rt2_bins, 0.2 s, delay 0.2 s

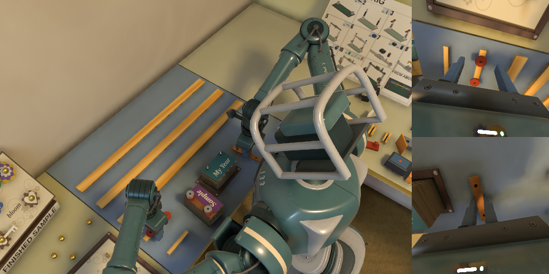R 273 -146 12, 0 0 -100, 13 -99 0, 16. L 331 269 42, 0 0 -100, 100 0 0, 64. Base. Camera -52 549 1055, 36 -50 -79, -79 -61 3

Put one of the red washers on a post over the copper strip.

0 132 136 158 128 128 186 227 128 128 128 128 128 128 106 128 128 128
